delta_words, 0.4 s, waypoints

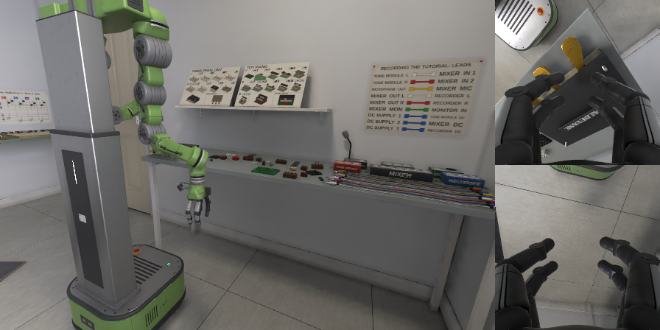R -192 446 870, 0 100 0, 23 0 97, 60, tips 18 -38 147, 18 38 147, -18 38 147, -18 -38 147. L -584 202 1501, 6 100 2, -36 0 93, 34, tips 19 25 147, 18 -25 146, -18 -25 146, -18 24 146. Base. Camera 1107, 1 24 97, 100 -2 0

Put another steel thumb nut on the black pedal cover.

R right 1 down 1 tipaway 0 open 1t500500500i500500500m500500500r500500500 L right 1 tipaway 0 open 1i500500501m500500500r500500500 B521414499
